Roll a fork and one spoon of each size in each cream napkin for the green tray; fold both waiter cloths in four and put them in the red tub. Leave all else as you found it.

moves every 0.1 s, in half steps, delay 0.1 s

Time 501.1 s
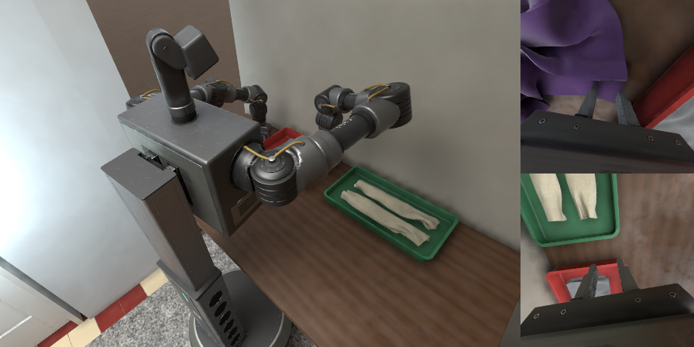C543 R550692461500600499433500426035e579599413 L482732557500600500590500456033e439634523

L500506500
L500506500500500500496
L498506500
hold
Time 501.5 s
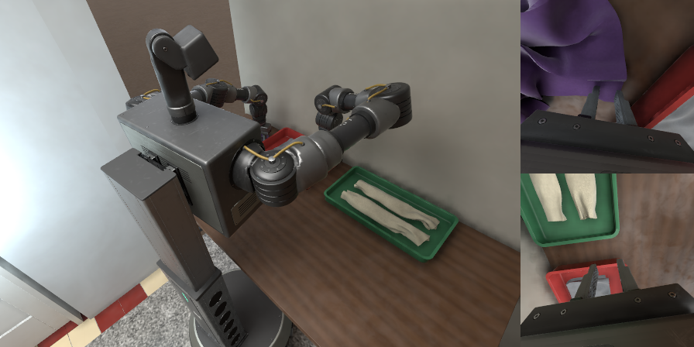C543 R550692460500600499433500426035e579599413 L482732556500600500590500456027e439634523

hold
L498506500500500500496
hold
hold
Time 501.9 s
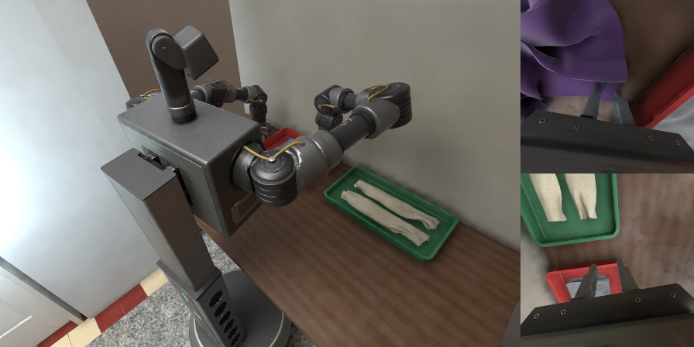C543 R550692460500600499433500426035e579599413 L482732557500600500590500456024e439634523

hold
L498506500500500500495
hold
hold
hold
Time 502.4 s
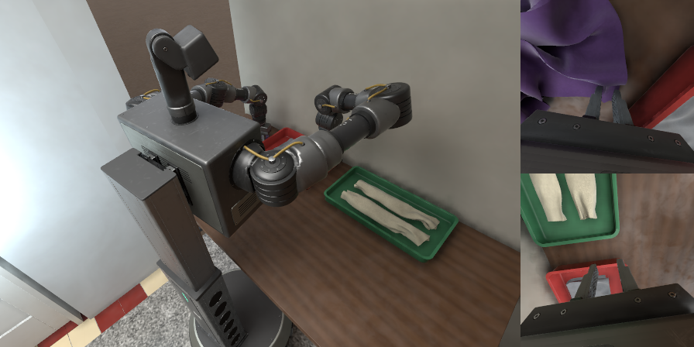C543 R550692460500600499433500426035e579599413 L482732557500600501590500456019e439634524

L498506500500500500496
hold
hold
L498508500
L498508500500500500495
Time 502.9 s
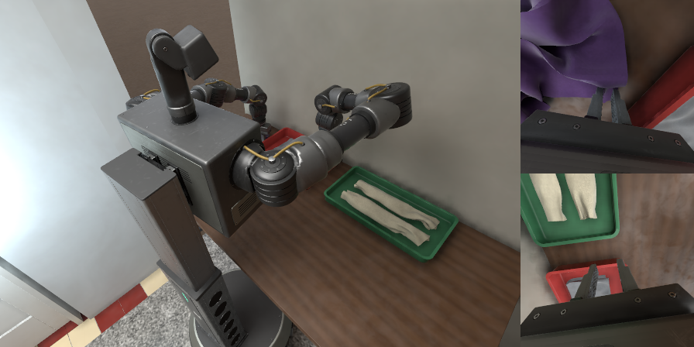C543 R550692460500600499433500426035e579599413 L482732557500600501590500456016e439634524

L498506500
hold
hold
L498506500498500500497
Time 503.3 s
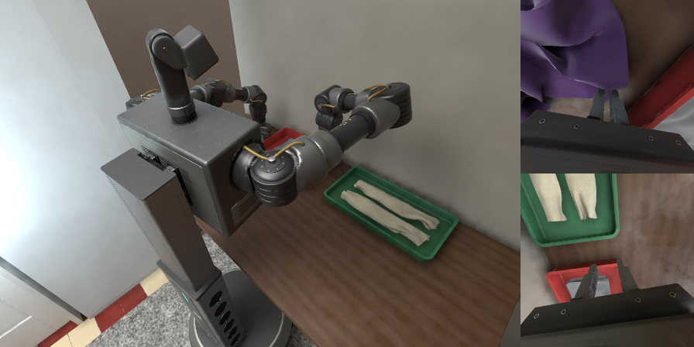C543 R550692460500600499433500426035e579599413 L482732557500600501590500456011e438634524

hold
hold
L500506498500500500503
L498508500500500500495
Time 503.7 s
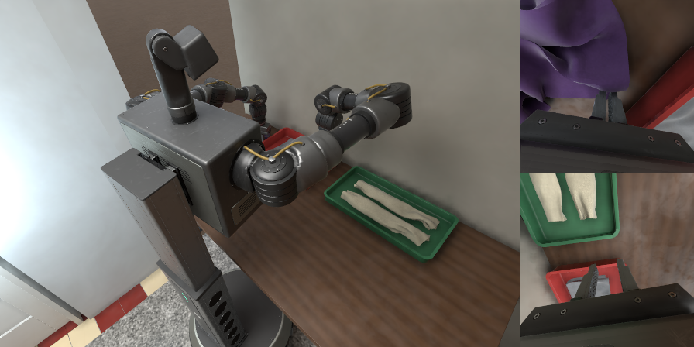C543 R550692460500600499433500426035e579599413 L482732557500600500590500456007e439634523

hold
L498506500
hold
hold
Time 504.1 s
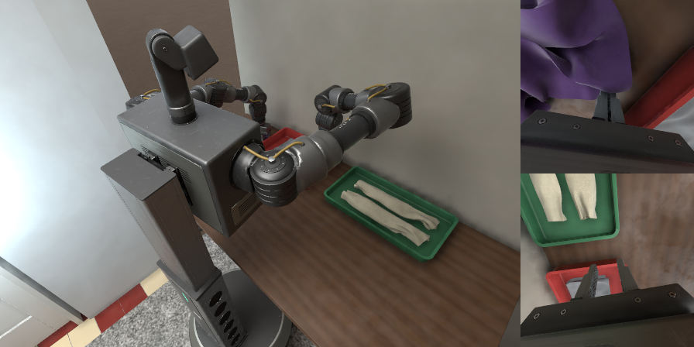C543 R550692460500600499433500426035e579599413 L481732557500600500590500456002e439634524

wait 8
L498508500
hold
hold
L498504498
L496498498500502502500
L492488497500504502500
L488478495500506502500
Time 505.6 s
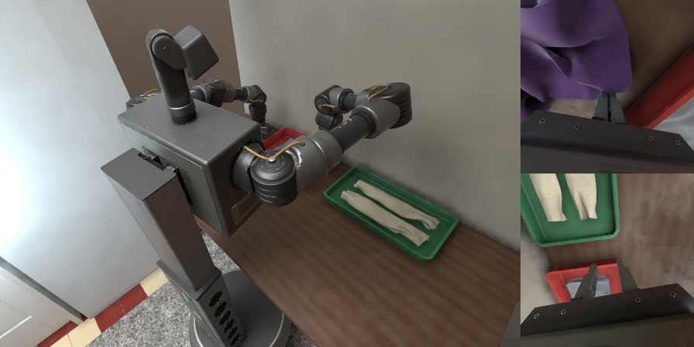C543 R550692460500600499433500426035e579599413 L481732557500600500590500456002e438634524

R502498496 L483470491500508500500
R503498492500498500500 L479470486500510500500
R509500483500496500500 L468474480500514500500
R512502479502494500500 L460478475500516500500
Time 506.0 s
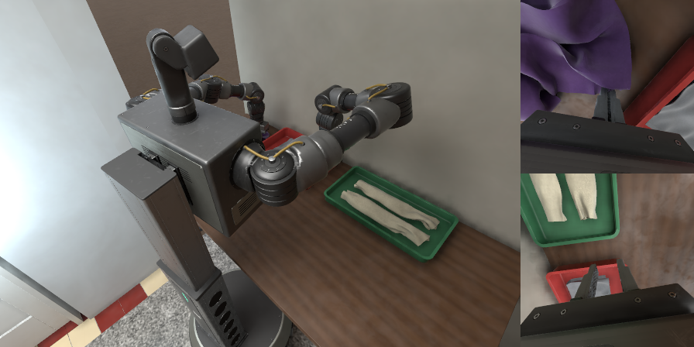C543 R550692460500600499434500425035e579599413 L478727555499600500587501451002e432630528

R516502473502494500500 L454480471500520500500
R516500471500492500500 L451482468498520500500
R518500469500492500500 L449484466498522500500
R518500471500492500500 L449486464498520500500
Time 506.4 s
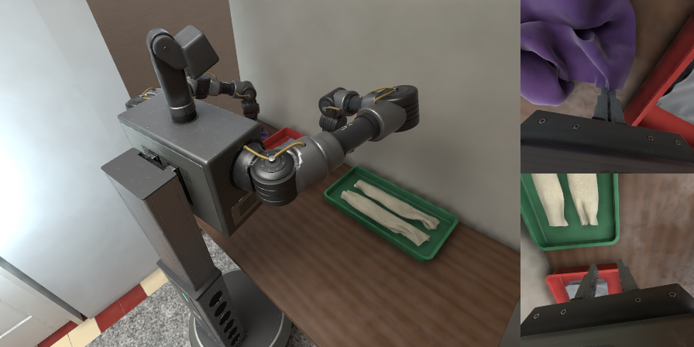C543 R553692456500600500437500423035e582599408 L470723550500600501581501441002e419627532

R520502470500492500500 L449490462500520500500
R520500470500494500500 L451492460500520500500
R520500468500494500500 L451498456500518500500
R520500468500494500500 L452498453498518500500
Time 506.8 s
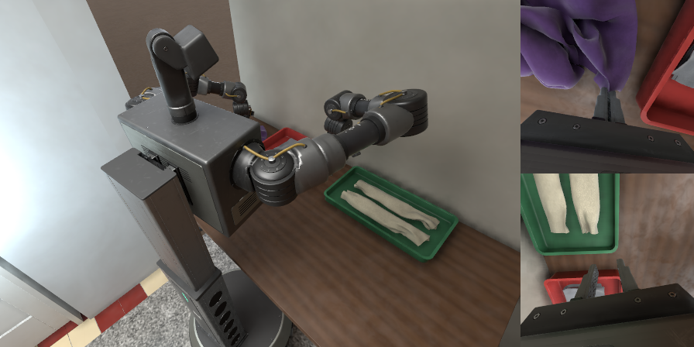C543 R557692450500600500441500420035e585599402 L461721543500600501573501431002e408625535

R522500470500494500500 L450500452498518500500
R522500470e514492467 L452500451498518500500
R522500470500496500500 L450502454500518502500
R522500470500496500500 L450502454500518502500
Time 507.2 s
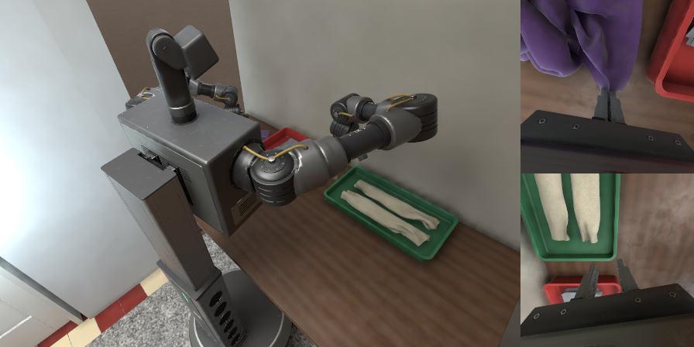C543 R561692444500600500443500417035e588598396 L452721535500600501564500423002e398625535

R520500470500494500500 L452500453500518500500e462492499
R518500471 L457500455498516500500e464492499
R514500477500496500500 L465498466498512500500e472494498
R509500485 L476500478498508500500
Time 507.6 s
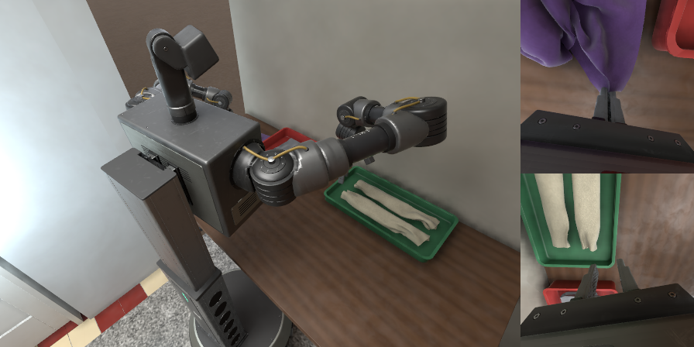C543 R564692439500600500446500416035e590598390 L443721526500600501555501417002e390624535

R506500494 L487500489500504500500
hold
hold
hold
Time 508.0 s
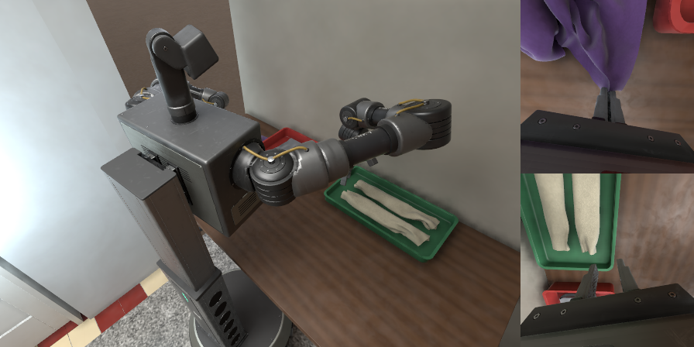C543 R566692437500600500447500415035e591598388 L440721523500600500552501415002e388624535

hold
hold
L498500494500502500500
L495500488
L490498477500504500500
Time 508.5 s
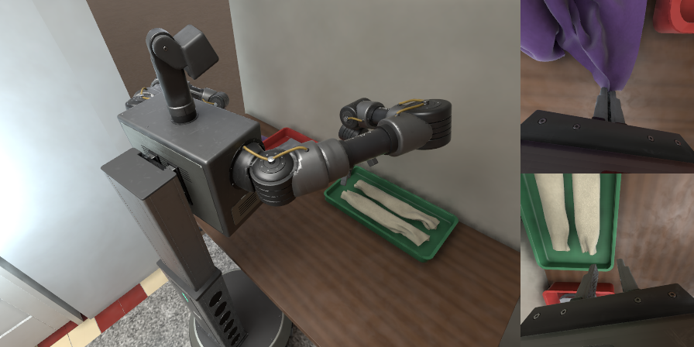C543 R566692437500600500447500415035e591598388 L440721523500600501552501414002e388624535

L488498469
L485498459498504500500
L483498457498504500500
L483496459500506500500
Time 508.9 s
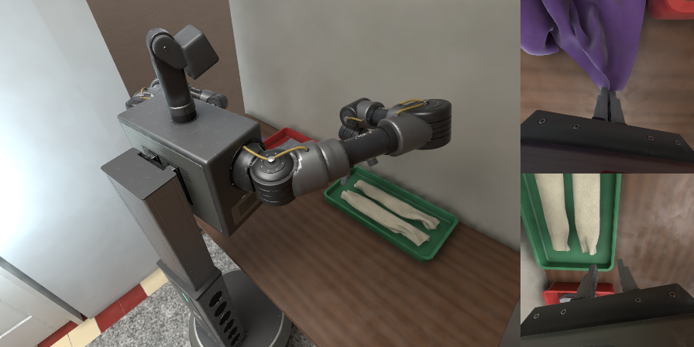C543 R566692437500600500447500415035e591598388 L438721518500600500550500413002e387625534

L483496463500506500500
L488498469
L492500479
L497500488
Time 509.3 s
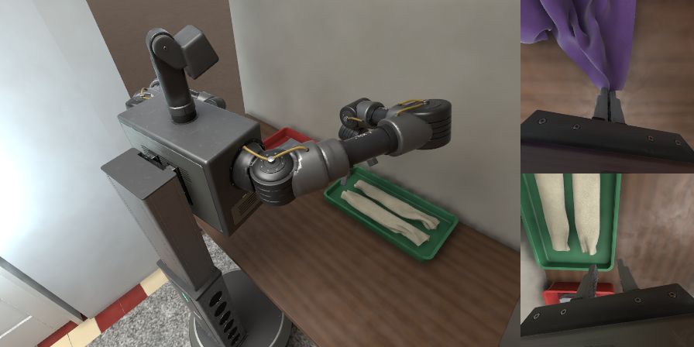C543 R566692437500600500447500415035e591598388 L435720511500600500547500412002e385626534

L498500496
hold
hold
hold
L502500500
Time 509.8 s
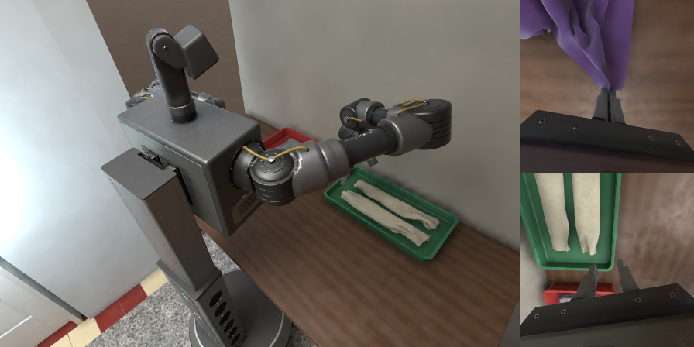C543 R566692437500600500447500415035e591598388 L434720509500600500547500412002e385626534

B500500501
R498500502500498500500 L504500500500502498500 B500500503
R498500506 L504500502 B499500505
R497500508 L504500502 B499500506
R496500506500498500500 L506500502500502500500 B499500507
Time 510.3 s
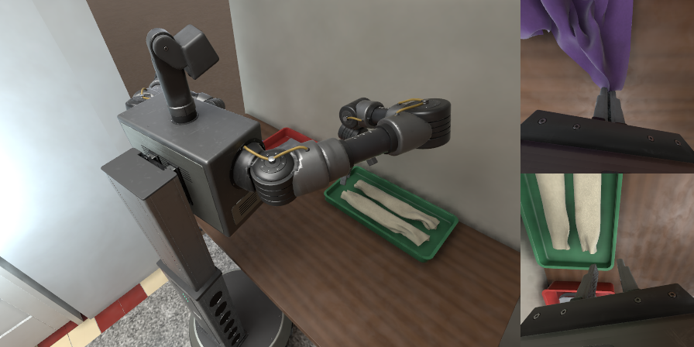C543 R565692438500600500448500415035e590598389 L434720509500600500547500412002e384626533

R496500506 L510498501 B499500509
R496500506 L516498503500504500500 B498500510
R496500506 L518498503 B498500511
R496498504 L520500502500504500500 B498500512
